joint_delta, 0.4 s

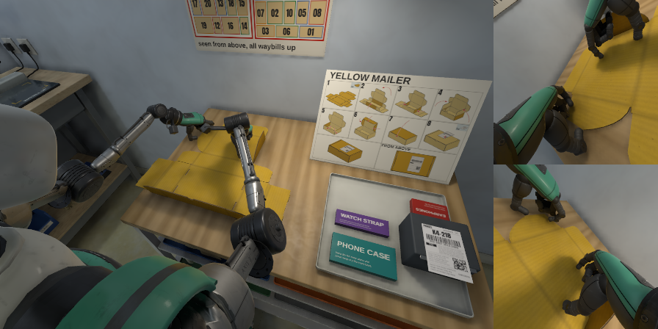R joints 61 6 -38 66 26 -68 12, 675 -26 796, 0 1 -100, 93 36 0, 47, tips 13 4 123, 15 90 124, 6 43 74, -10 40 66, -22 39 59. L joints 60 17 -27 56 54 -57 -37, 717 160 781, 16 -6 -99, -74 65 -16, 30, tips 15 -15 107, 16 -77 108, 6 -43 74, -10 -40 66, -21 -39 60. Torso joints 190. Base. Camera 101 -327 1392, 61 30 -73, 35 -93 -9

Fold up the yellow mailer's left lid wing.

R492500497485501518490498t498502501i502500500m500500500r500500500l500500500 L507495501485504503492498t503498499i500500500m500500500r500500500l500500500 T499 B500500500
